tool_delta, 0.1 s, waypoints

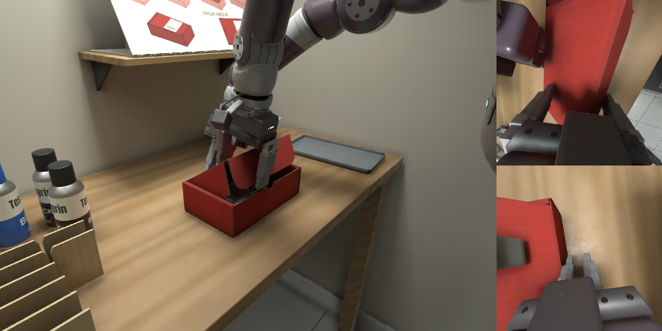R -73 304 631, -31 90 -31, -76 -4 65, 19. L -8 248 532, -11 98 15, 75 18 -64, 92. Base. Camera 347, 1 41 91, 100 -2 0

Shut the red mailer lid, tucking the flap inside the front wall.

R500499500499500499501 L499487509497501500498 B500500500
